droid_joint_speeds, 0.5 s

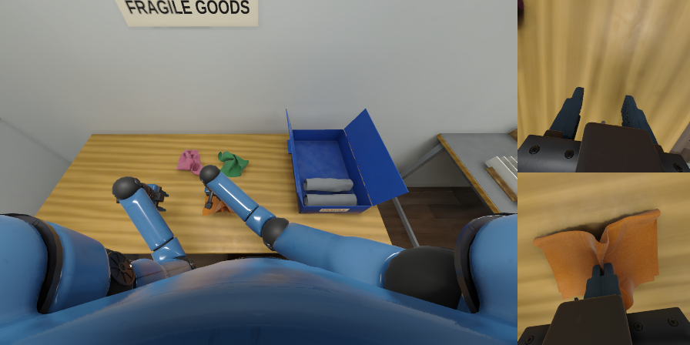R joints -48 29 67 -2 -95 48, 441 180 59, 4 0 -100, 0 -100 0, 3. L joints 37 1 116 7 -109 -125, 393 423 112, 18 0 -98, -98 0 -18, 54. Torso joints 718. Base. Head 0 58. Camera 99 0 830, 53 0 -85, 0 -100 0

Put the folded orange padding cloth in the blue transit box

[-0.03, -0.04, 0.30, -0.08, -0.18, 0.01, 1.00, 0.00, 0.00, 0.00, 0.00, 0.00, 0.00, 0.42, 0.000, 0.000, 0.000, 0.000, 0.00, 0.00]
